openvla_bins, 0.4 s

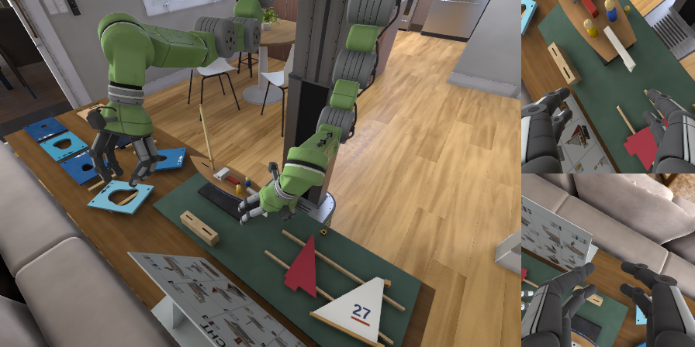R -283 4 516, -18 93 32, -98 -20 2, 37, tips 18 -26 147, 18 27 147, -18 26 146, -18 -26 146. L 10 113 691, -32 50 80, 93 -1 37, 111, tips 19 64 147, 18 -63 147, -18 -64 147, -18 64 147. Base. Camera 1452, -1 -72 -70

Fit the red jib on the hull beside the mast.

128 128 128 128 128 128 74 128 128 128 128 128 128 128 128 128 128 128 128 155 167 113 79 154 122 225 128 128 128 128 128 128 128 128 128 128 128 128 128 128 128
